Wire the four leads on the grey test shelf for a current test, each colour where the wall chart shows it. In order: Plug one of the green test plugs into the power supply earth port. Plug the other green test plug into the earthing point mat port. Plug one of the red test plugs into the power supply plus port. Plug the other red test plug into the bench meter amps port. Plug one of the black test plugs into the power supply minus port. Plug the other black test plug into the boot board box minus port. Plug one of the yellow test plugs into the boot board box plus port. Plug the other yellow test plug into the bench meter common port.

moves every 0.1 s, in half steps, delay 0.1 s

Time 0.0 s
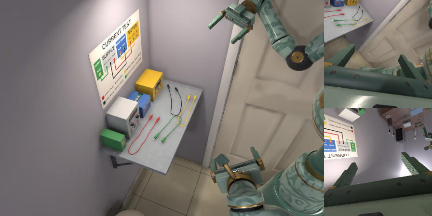C546 R557620464427541446563511423110e627628436 L553657351513545588590458508110e602609263

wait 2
B502501500
B505503499
R498500500 L498500500 B508504499
B510505499
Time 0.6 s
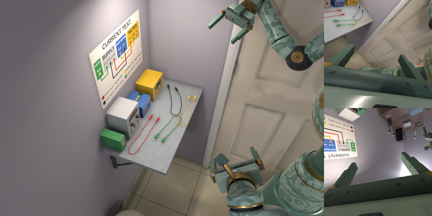C546 R556620464427541446563511423110e625628435 L552657351513545588591458508110e600609263

R498500500 B513507499
B515508499
B517509498
B519510498
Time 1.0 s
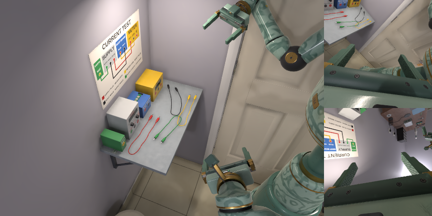C546 R551620464426541446563510423110e620628435 L546657350514545588591458508110e594609262

B521511498
B523512498
B525513497
B527514497
